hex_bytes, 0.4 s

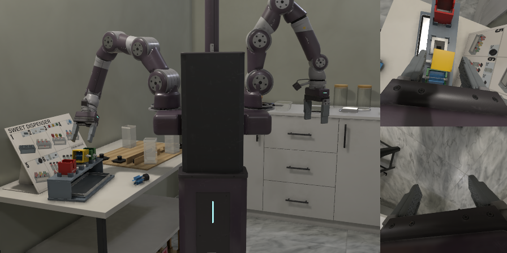R 500 293 1689, 0 100 0, -37 0 93, 94. L -470 392 1797, -13 80 -58, -98 -1 21, 66. Base. Camera 592, 0 19 98, 100 1 0

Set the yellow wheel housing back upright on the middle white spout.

7FD8038018008008000007458269527F47E582E4B2800800800
